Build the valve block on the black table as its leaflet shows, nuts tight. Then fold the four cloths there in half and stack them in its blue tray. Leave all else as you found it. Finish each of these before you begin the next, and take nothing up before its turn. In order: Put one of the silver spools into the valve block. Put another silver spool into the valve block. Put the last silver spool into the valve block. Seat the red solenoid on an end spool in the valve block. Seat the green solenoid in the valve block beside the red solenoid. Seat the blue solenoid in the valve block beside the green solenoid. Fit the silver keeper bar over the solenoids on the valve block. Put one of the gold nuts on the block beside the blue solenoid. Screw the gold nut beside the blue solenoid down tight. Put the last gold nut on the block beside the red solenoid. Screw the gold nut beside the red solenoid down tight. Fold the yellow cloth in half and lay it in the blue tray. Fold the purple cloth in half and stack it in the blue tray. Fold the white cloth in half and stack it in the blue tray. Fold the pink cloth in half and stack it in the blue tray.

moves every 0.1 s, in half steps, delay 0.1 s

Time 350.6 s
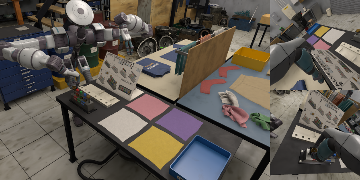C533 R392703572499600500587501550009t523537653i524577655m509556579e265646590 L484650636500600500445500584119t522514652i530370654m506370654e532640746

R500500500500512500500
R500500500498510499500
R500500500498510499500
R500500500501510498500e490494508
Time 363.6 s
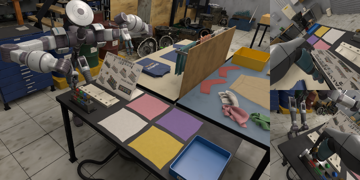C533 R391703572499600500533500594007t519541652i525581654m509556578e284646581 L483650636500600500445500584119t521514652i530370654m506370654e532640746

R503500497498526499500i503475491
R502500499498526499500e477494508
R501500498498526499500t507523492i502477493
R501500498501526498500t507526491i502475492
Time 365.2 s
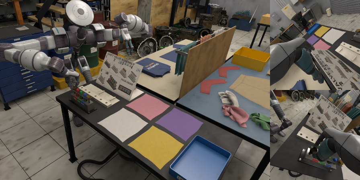C533 R391703572499600501573500568007t517542652i524581654m509556578e271647587 L484650636500600500445500584119t522514652i530370654m506370654e532640746

R501500498498510499500
R499500498500512500500t514526490
R499500498500512500500
R499500498500518500500
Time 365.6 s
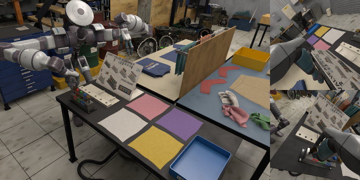C533 R391703572500600500577500564007t517542652i524581654m509556578e269646588 L483650636500600500445500584119t522514652i530370654m506370654e532640746

R501500498500524500500t515526490
R499500498500526500500
R499500498498526499500
R499500498498528499500
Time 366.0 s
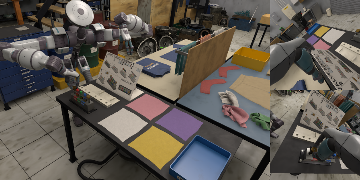C533 R391703572499600501585500552007t519542652i524581654m509556578e266647589 L483650636500600500445500584119t522514652i530370654m506370654e532640746

R501500498498526499500e480494513
R501500498500520500500
R501500498500514500500t514527490
R501500498500512500500
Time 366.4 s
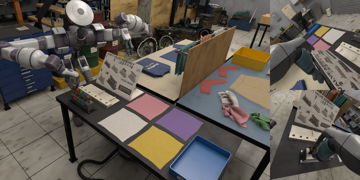C533 R391703572499600501592500539007t519541652i525581654m509556578e263646591 L483650636500600500445500584119t522514652i530370654m506370654e532640746

R501500498498512499500
R499500498498512499500
R499500498500510500500t515527490
R501500498500510500500
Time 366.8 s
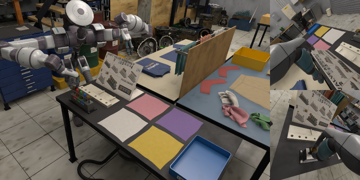C533 R391703572500600500594500534007t519541652i525581654m509556578e261646592 L484650636500600500445500584119t522514652i530370654m506370654e532640746

R501500498500512500500
R499500502500512500500
R498500508500510500500
R497500510499508502500
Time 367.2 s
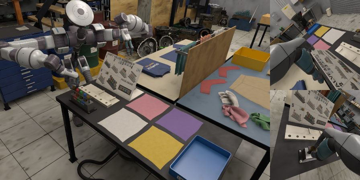C533 R391703570500600500596500527005t524542652i523580654m509556578e260646593 L484650636500600500445500584119t522514652i530370654m506370654e532640746

R499500510499508502500
R499500510500514500500
R497500510500522500500
R497500510500526500500
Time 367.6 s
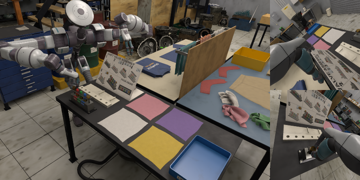C533 R391703570500600500598500519005t524542652i523580654m509556578e259646594 L484650636500600500445500584119t522514652i530370654m506370654e532640746

R499500510500524500500e489494510
hold
R499498510500506500500
hold
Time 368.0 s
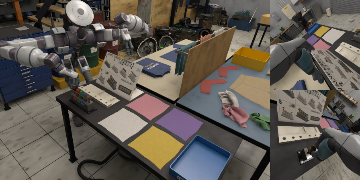C533 R391703570500600499600500507005t522542652i523579654m509556578e257646595 L483650636500600500445500584119t522514652i530370654m506370654e532640746

hold
hold
R499498502500500500500
hold
hold
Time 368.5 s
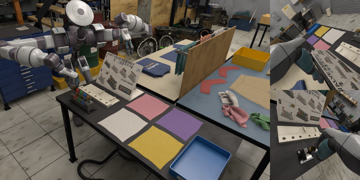C533 R391703570500600499600500506004t523543652i523579654m509556578e256646596 L484650636500600500445500584119t522514652i530370654m506370654e532640746

Rt509524490i503478492
R499498502500500500500
hold
hold
R502498509t505524491i503479493
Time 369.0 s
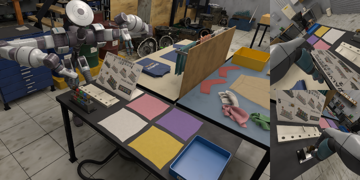C533 R390703568500600499600500506002t527545652i524577653m509556578e256646596 L484650636500600500445500584119t522514652i530370654m506370654e532640746

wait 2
Rt504523491i503479492
Rt503516494i502485495
Rt501505499i500496499
Rt501499500i500501500
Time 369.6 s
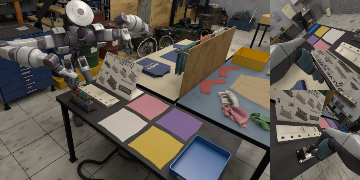C533 R390703568500600499600500506000t526546652i524576653m509556578e256646596 L483650636500600500445500584119t522514652i530370654m506370654e532640746

hold
Rt501500499i500500499
Rt502500499i500500499
Rt503498500i500502500
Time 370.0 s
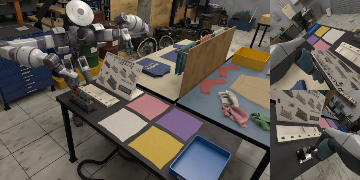C533 R391703569500600499600500506004t525543652i523579653m509556578e256646596 L484650636500600500445500584119t522514652i530370654m506370654e532640746

Rt501490501i499508501m500499505
Rt499484501i498513501m500499507
Rt496483501i498513501m500500507
Rt496492500i499505500m500500507
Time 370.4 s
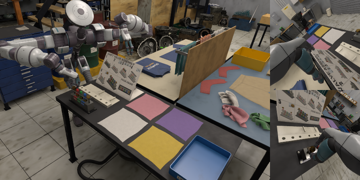C533 R391703570500600499600500506021t525530653i522589654m509555584e256646596 L484650636500600500445500584119t522514652i530370654m506370654e532640746

Rt497499500i500499500m500500507
Ri501496500m499499506
Ri500497500
hold
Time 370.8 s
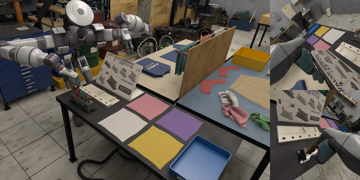C533 R391703570500600499600500506026t521526653i522590654m508555592e256646595 L484650636500600500445500584119t522514652i530370654m506370654e532640746

Rm500500501
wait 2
R501498504
R499494510501496502500
R499488510501490502500
R500480506502484501500
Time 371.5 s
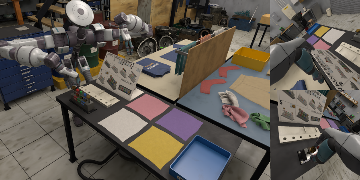C533 R391702571499600500600501508025t521526653i522590654m508554593e257646595 L483650636500600500445500584119t522514652i530370654m506370654e532640746

R502474501502480501500
R500472500502478501500
R501476498500482500500
R500484500500488500500
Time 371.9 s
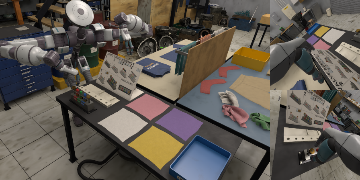C533 R391697571500600500598500522025t521526653i522590654m508554593e259645594 L484650636500600500445500584119t522514652i530370654m506370654e532640746

R500492500
R500496500502498501500
hold
hold
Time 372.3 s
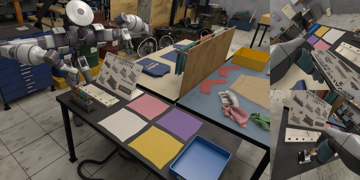C533 R391696571499600501597500526025t521526653i522590654m508554593e260645593 L484650636500600500445500584119t522514652i530370654m506370654e532640746

hold
Rt500499501i500502501m500500502
Rt500489502i501513502m500499513
Rt500475502i502522502m498516541
Rt500468499i506531499m497554556
Rt500473497i507524498m498566544
